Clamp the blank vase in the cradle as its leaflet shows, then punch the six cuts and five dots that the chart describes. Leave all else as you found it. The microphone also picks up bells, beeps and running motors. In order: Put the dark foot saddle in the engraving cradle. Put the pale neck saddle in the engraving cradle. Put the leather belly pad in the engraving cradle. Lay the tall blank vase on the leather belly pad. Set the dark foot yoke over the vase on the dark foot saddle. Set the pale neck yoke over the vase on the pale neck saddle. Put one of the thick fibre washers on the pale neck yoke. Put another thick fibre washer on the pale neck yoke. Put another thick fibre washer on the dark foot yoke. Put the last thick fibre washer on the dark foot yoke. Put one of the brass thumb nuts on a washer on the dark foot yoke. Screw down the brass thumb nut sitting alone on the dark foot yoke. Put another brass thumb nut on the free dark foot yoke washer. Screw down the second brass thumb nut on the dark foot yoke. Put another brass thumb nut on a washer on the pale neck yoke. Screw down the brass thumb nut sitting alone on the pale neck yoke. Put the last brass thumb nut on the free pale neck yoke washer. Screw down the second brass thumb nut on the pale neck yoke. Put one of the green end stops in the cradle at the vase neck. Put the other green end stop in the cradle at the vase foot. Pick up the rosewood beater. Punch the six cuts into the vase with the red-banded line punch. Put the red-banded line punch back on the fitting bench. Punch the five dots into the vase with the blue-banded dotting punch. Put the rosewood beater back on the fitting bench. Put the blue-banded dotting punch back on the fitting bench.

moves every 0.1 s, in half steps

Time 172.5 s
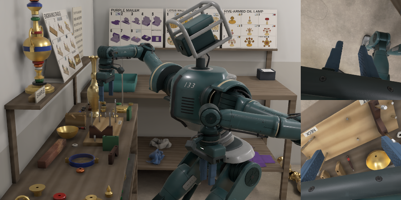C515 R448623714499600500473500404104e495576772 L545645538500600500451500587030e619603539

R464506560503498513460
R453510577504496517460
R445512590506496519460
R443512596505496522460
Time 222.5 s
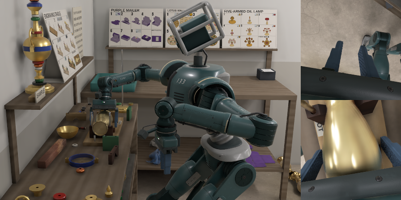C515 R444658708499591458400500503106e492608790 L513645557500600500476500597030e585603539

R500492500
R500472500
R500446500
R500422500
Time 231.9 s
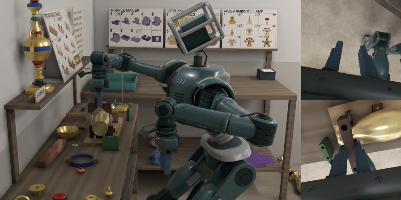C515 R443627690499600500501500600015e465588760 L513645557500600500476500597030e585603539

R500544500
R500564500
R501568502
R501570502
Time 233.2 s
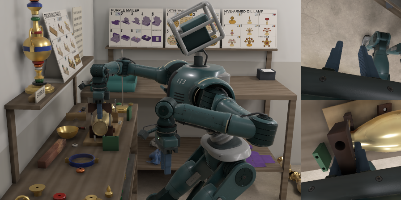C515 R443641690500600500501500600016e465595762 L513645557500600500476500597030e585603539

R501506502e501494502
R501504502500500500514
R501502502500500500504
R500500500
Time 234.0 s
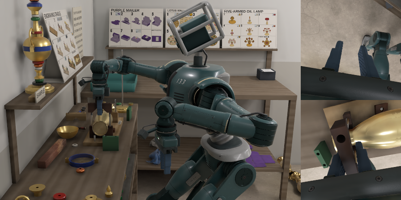C515 R443635691500600500501500600020e465592762 L513645557500600500476500597030e585603539

R499454498
R499458498
R500470500
R500482500
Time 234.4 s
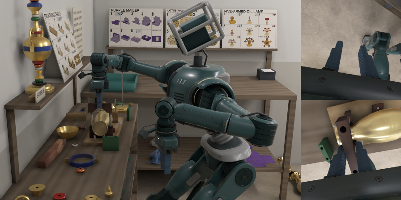C515 R443628691500600500501500600020e465589761 L513645557500600500476500597030e585603539

R500492500
hold
R500500500
R500500500500500500480
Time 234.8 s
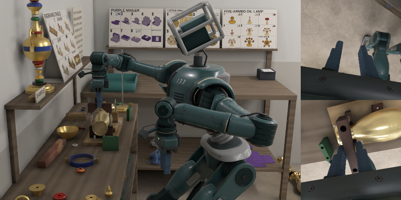C515 R443627691500600500501500600019e465588761 L513645557500600500476500597030e585603539

hold
hold
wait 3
R503500500
R505500503
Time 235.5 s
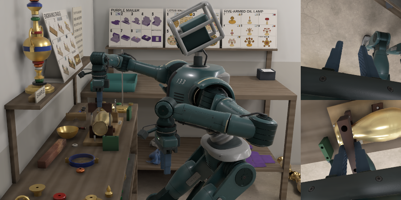C515 R443627691500600500501500600015e465588761 L513645557500600500476500597030e585603539

R505502503
R501506502
R500510500
R500512500
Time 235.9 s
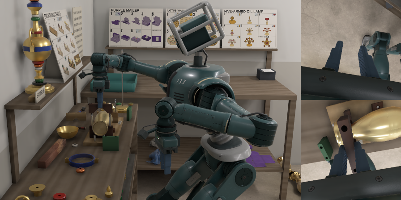C515 R444628691500600499501501600015e465589761 L513645557500600500476500597030e585603539

hold
hold
hold
R498512501
R500524500
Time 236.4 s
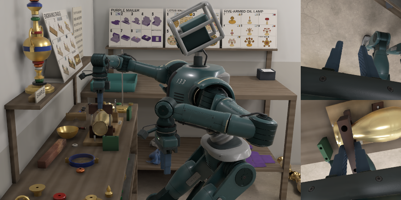C515 R444629691500600499501501600015e465590761 L513645557500600500476500597030e585603539

R501538502
R501546502
R501554502
R501544502
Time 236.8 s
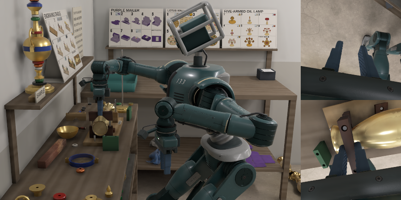C515 R443638691500600499501501600015e465594762 L513645557500600500476500597030e585603539

R503532500
R503522500
R501518502
R501516502
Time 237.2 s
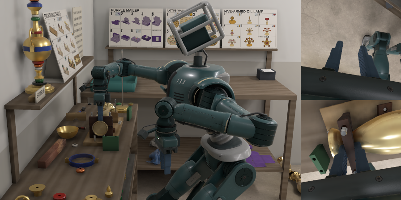C515 R443644691499600499501501600015e465596763 L513645557500600500476500597030e585603539

R501512502
hold
hold
R501506502500500497514
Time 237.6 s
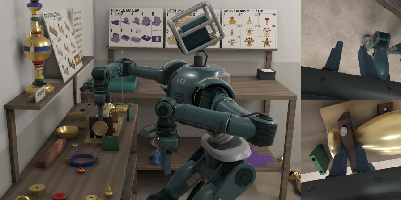C515 R444644691499600499501501600016e466596763 L513645557500600500476500597030e585603539

R501500502500500497508 L498498501500500500504
R500482500 L496482501498496504500
R500460497 L487468503498492507500
R499430498500502500500e500462494 L460472518495488510500
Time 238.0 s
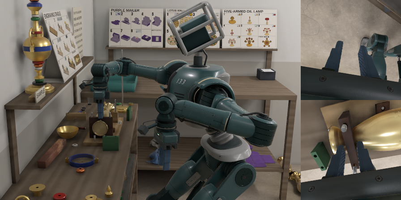C515 R444638691500600499501501600023e465595763 L511641558497600499472500596030e584603539

R499420498500508500500 L430488532492486512500
R497444500502522499500 L407498543490484513500
R500478500502534499500 L402500545492484515500
R500496500502540499500 L397498549490482516500
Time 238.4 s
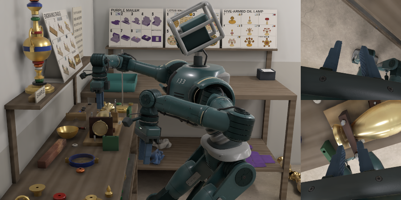C515 R444629691500600500518500598023e465589761 L492640566488599492461503592034e567598535

R500500500500540500500 L397500549490482516500
R500500503500540500500 L396500548490482516500e387468510
R502500509501540502500 L397500546492484518500e391474520
R507498515500540500500 L397496546490484519500e391476530
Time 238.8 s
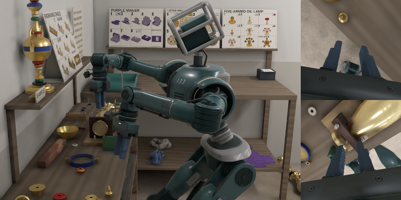C515 R444629692500600500546500589023e466588762 L471640576479596483449504586034e543592536

R511496522500540500500 L399498548490482516500
R515494532502540499500 L397498546490482516500
R518492542502540499500 L397498546490482516500
R523494551500538500500 L399498545489484518500
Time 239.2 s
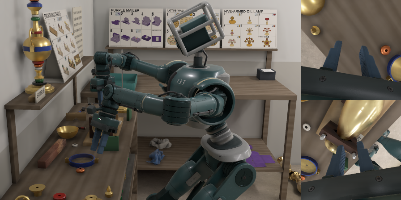C515 R447627699501600501570499572023e470588767 L450640586471592473438504578034e520589546

R528492557500538500500 L399498545489484518500
R531490566502540499500 L402498545490484516500
R534488573502540499500 L402498545490482516500
R535488578500540500500 L414498538492484515500
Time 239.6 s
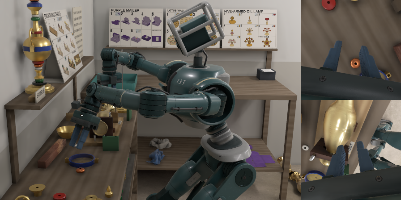C515 R454625714501600500587499549023e479590779 L429640596466586462428502570034e502588561

R535488578500538500500 L431498530492488512500
R532490568502534499500e562506547 L450498519495492510500
R526492557502528499500 L468498512497496505500
R518494540502520499500
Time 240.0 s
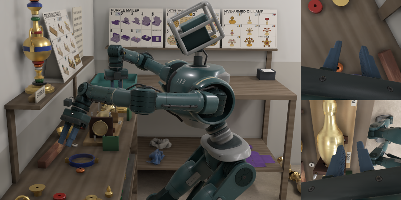C515 R460623727501600500596499527023e492591789 L420639600464583458425500566034e494589571

R512496526502512499500 L496500501498500501500
R506498513 L499500498
R503500503500502500500
R500500500
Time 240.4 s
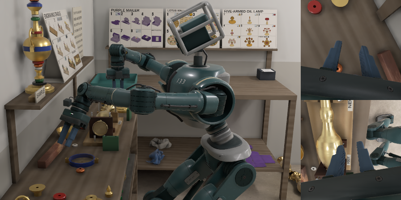C515 R461623730501600500597499524023e495593791 L420639600463583457425500566034e494589571

hold
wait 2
B500498496
B499493486
R500500500 B499486471
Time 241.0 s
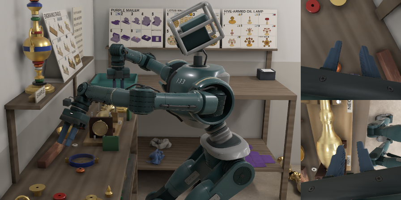C515 R462623732501600501598499522023e497593793 L419639603463583458426500567034e492589573

B498478456
B497472445
B496468437
B496466434
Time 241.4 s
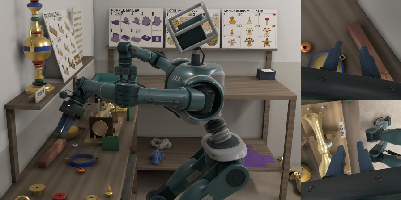C515 R471623756501600500600499507023e515593811 L409639635457583464436500577034e477589595

B496466434
B496469438
B496474447
B497480459
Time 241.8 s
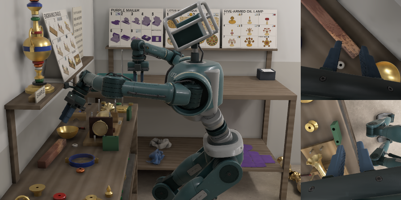C515 R487623784501600500599499489023e540593830 L404639676451583472451500587034e464589623

B499487473
B500494487
B501495489
B503490479
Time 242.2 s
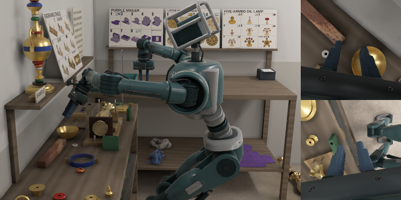C515 R492623791501600500599499484023e548593835 L404639688450583475456500590034e461589633

B506481462
B508474447
B508469436
B508466431
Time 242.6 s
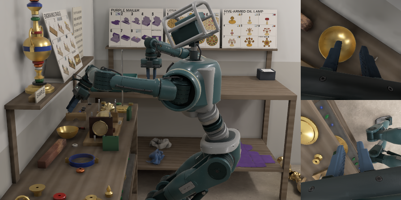C515 R505623809501600500596499470023e566593845 L403639719447583482469500595034e452589656

B509465430
B509467433
B508472442
B506478454
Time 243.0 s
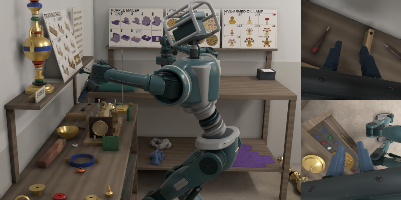C515 R526623832501600499588499452023e593593855 L409639763444583493488500599034e445589692

B504486469
B502493484
hold
hold
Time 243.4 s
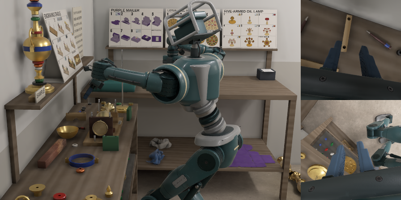C515 R534623838501600499585499447023e602593856 L413639776444583496494500600034e444589703

hold
hold
hold
L499516498500498500500
L499534496500496503500
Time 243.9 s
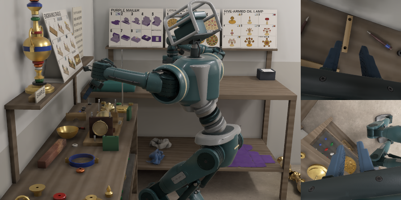C515 R534623837501600499585499448023e601593856 L412640776444583496493500600034e444589703

L498550494500496503500
L498550494500496503500
L498542494500496503500
L497528497
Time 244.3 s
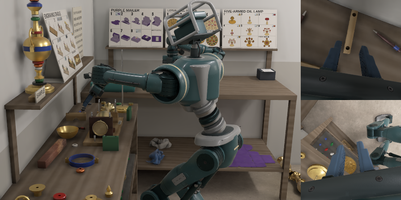C515 R534623837501600499585499448023e601593856 L412650774442581494490500599034e443594703

L499514498
hold
hold
hold
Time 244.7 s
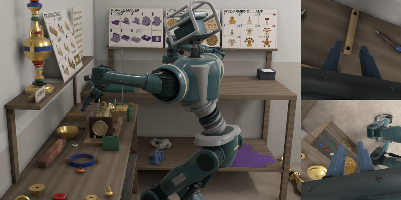C515 R534623837501600499585499448023e601593856 L412652774442581494490500599034e443595703

L487508498500500497500
L473518497500500494500
L459528493501500492500
L454532492501502489500
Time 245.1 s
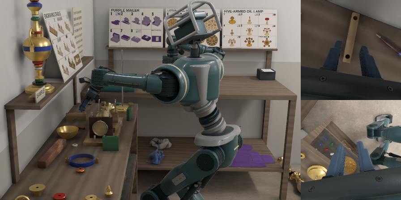C515 R534623837501600499585499448023e601593856 L405656773446584494490500599034e443597703

L462528493502502487500
L473520497502500487500
L483514499502500487500
L487514500503500485500
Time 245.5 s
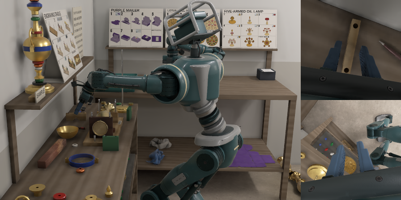C515 R534623837501600499585499448023e601593856 L400660773454589496490500600034e443600703

L492514499501500483500
L497512500501500483500
L501510502501500486500
L502506499502500490500
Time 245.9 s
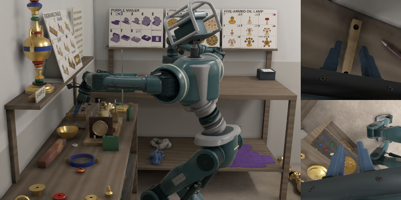C515 R534623837501600499585499448023e601593856 L399662773464593497490500600034e443601704

L500504500500500494500
hold
L501500502
L500498500500500500466
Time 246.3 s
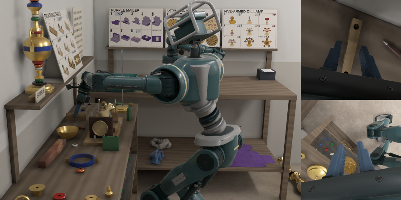C515 R534623837501600499585499448023e601593856 L400663773466594497490500600034e443602704

hold
hold
L500500500
hold
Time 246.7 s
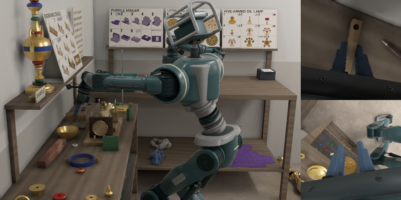C515 R534623837501600499585499448023e601593856 L399663773466594497490500600015e443602704

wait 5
L500500497
hold
hold
hold
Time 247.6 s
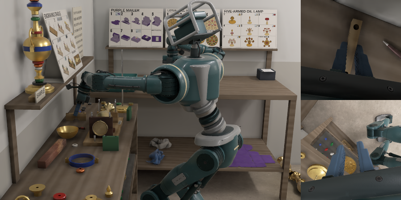C515 R534623837501600499585499448023e601593856 L399663772466594497490500600015e443602704

L500494503499500508500
L501488504499500517500
L503486503499500520500
L506486500499500520500
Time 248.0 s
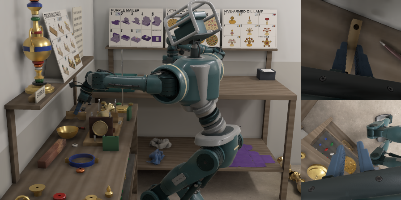C515 R534623837501600499585499448023e601593856 L400660773456590496490500600015e443600703

L508484501499500517500
L511480501497500515500
L520464501497500515500
L531444502499500514500
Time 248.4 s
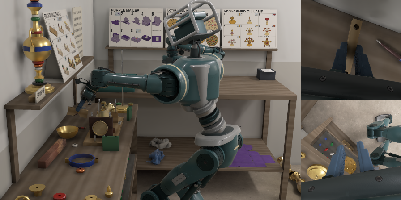C515 R533623837501600499585499448023e601593856 L403654773446584495491500600015e443597702

L545424501500502506500
L553414497500504494500
L557410493501508483500
L562412489500508476500
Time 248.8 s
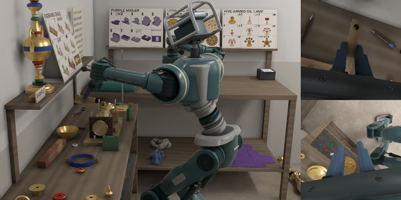C515 R534623837501600499585499448023e601593856 L414637772450587498495499600015e443588699

L574424484499508474500
L587438481499508477500
L597456477500506482500
L601470476500504487500
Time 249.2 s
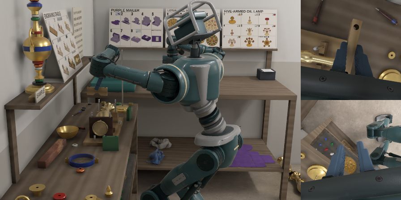C515 R534623837501600499585499448023e601593856 L432625768462593500500500600015e444582694

L592480479501502492500
L575482483e506474492
L552488487499500496500e509468495
L533492493e507474496
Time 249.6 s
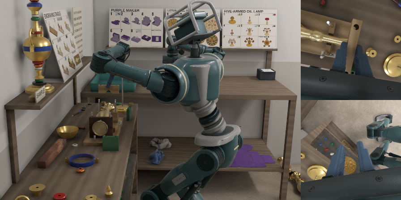C515 R534623837501600499585499448023e601593856 L446622764465594500500500600015e445577692

L517498496e504486499
hold
hold
hold
L497500484500502500500
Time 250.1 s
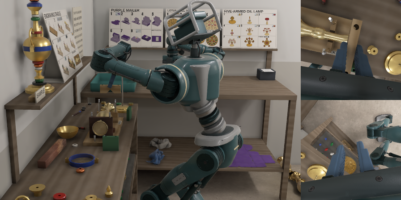C515 R534623837501600499585499448023e601593856 L448621764465594500500500600015e445575692

L493502464502502499500
L488504447500502497500
L487506440500502497500
L489510451500502497500
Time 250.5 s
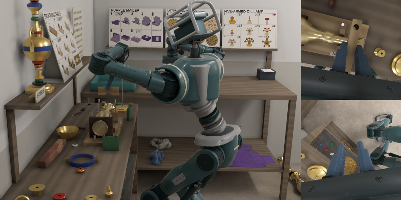C515 R534623837501600499585499448023e601593856 L446622754466594501502499600015e445577681

L494512468
L498516486
L499518496
L500516500
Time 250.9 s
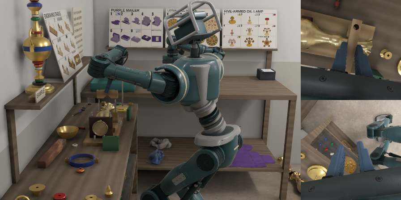C515 R534623837501600499585499447023e601593856 L445625750467594501503499600015e444580677

L500514500
L500512500
L500516500
hold
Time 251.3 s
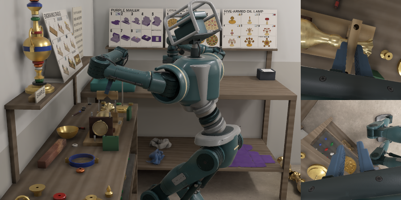C515 R534623837501600500585499448023e601592856 L445626750466594502502499600015e444580677

hold
L500512500497502497500
L499510498
L499508498
